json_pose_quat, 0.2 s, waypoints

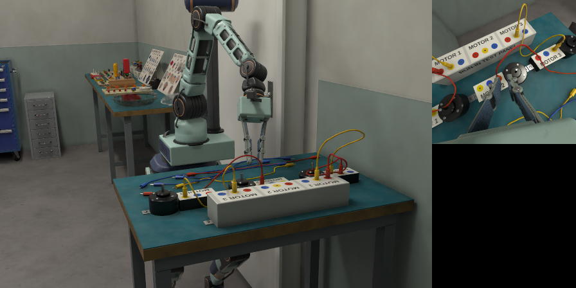R 606 38 932, 51 -20 -84, -24 -97 9, 18. Base. Camera 1827 -480 1333, -92 30 -26, 32 95 -2
{"arm": {"position": [0.606, 0.038, 0.932], "rotation": [0.077, 0.953, -0.102, 0.274], "gripper": 0.018}, "base": [0.000, 0.000, 0.000]}

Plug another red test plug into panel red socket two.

{"arm": {"position": [0.595, 0.017, 0.950], "rotation": [0.099, 0.970, -0.043, 0.217], "gripper": 0.022}}
